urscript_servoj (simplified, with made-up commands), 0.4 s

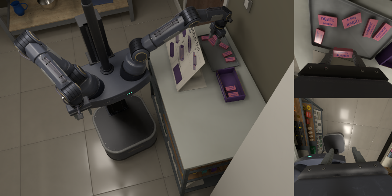R joints -9 -5 2 117 -20 73 18, 316 -227 282, 0 0 -100, 0 -100 0, 60. L joints 74 41 -29 59 20 75 -9, 72 723 91, 0 -20 -98, 100 1 0, 61. Torso joints 580. Base. Camera 1081 -146 1545, -48 17 -86, 43 90 -6
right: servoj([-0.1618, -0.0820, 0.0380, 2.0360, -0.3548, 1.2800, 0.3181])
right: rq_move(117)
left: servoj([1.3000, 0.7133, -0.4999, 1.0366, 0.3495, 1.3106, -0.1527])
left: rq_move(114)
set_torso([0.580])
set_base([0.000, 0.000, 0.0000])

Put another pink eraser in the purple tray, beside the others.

right: servoj([-0.1620, -0.0819, 0.0381, 2.0350, -0.3541, 1.2807, 0.3176])
left: servoj([1.1610, 0.6879, -0.5315, 1.1010, 0.4150, 1.2825, 0.2194])
left: rq_move(140)
set_base([0.000, 0.000, -0.0003])
